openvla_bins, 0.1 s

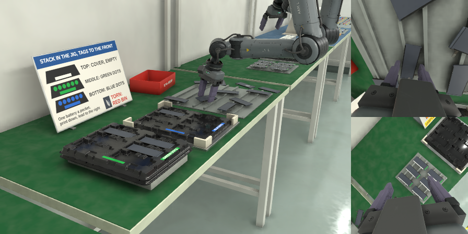R 520 -496 2030, -17 66 73, 93 -14 34, 94. L 127 -86 1532, -19 88 44, 63 45 -63, 50. Base. Camera 481, 1 -93 -36

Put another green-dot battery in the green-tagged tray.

128 128 128 128 128 128 255 128 128 128 128 128 128 26 128 128 128
